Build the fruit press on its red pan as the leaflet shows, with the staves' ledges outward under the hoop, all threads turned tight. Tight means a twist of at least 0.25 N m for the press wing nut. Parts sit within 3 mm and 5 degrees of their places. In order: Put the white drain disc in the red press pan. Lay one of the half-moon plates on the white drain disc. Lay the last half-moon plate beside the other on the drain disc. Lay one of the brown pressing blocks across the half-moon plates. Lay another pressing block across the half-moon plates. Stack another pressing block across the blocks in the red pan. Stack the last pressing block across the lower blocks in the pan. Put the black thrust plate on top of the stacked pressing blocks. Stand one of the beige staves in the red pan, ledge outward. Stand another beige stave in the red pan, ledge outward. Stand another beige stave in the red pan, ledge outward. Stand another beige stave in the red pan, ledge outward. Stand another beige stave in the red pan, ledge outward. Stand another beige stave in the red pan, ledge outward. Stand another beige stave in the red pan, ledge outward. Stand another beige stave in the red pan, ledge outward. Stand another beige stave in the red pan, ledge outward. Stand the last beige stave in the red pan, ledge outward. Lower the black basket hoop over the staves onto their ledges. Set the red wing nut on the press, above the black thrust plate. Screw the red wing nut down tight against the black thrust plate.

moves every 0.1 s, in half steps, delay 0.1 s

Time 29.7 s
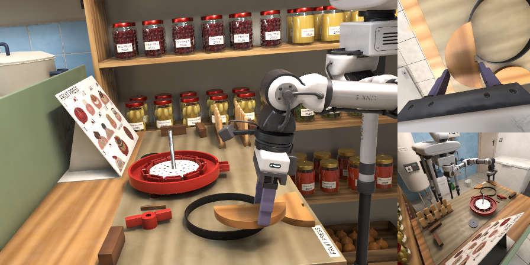C515 R517588420483599501513501599068e614544427

R426476576501542498500e417494493
R427482579501542498500
R427484579499542497500
R427490579499542497500
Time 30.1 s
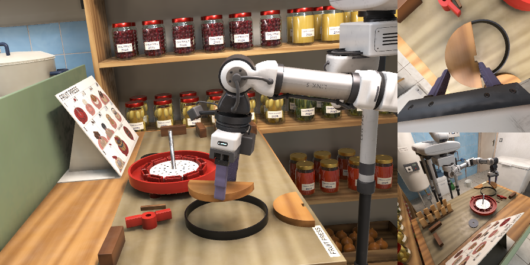C515 R502584436486599506543501590068e596542426

R426492581500542500500
R427494582502542501500
R428496580502542501500
R430498581502542501500
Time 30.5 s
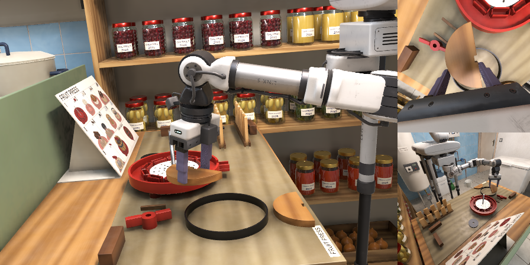C515 R486582453489599510568500573068e577541429

R429500583502540501500
R430502586503540502500
R431504587503542502500
R437508588502542504500
